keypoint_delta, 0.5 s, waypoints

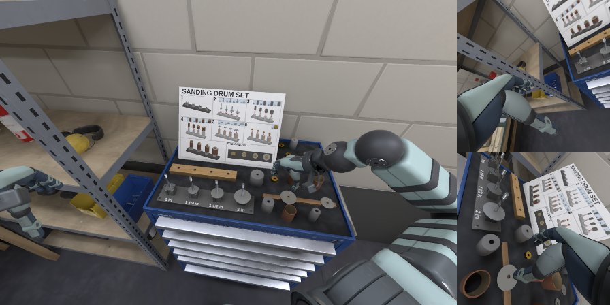R 177 443 345, -2 100 0, -58 -1 81, 65, tips 12 0 104, 20 78 106, 5 78 106, -8 34 56. L -319 276 157, 0 100 1, 39 1 -92, 81, tips 13 10 103, 18 -89 104, 3 -89 105, -11 -90 102. Base. Camera 549, 0 68 73, 100 0 0

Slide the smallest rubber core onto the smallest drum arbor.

R561511458540498535471501461t500500500i500500500m500500500r500500500 L500500500 B500500500
